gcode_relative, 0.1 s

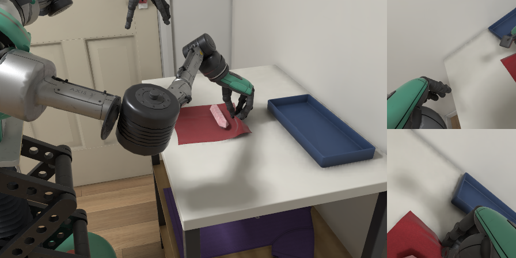R 617 -58 15, -1 0 -100, 99 -13 -1, 0, tips 15 38 125, 22 51 126, 4 47 125, -12 47 122, -28 50 109. L 450 212 219, 0 0 -100, -100 0 0, 96, tips 15 12 123, 21 -106 124, 4 -106 125, -12 -107 122, -28 -104 102. Base. Camera 229 -871 490, 27 82 -50, 94 -33 -3

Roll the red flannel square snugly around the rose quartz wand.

T1 M100 (thumb) 2.0 10.4 -9.1
T1 M100 (index) 0.0 -6.5 -4.1
T1 M100 (middle) 1.2 -3.2 -1.3
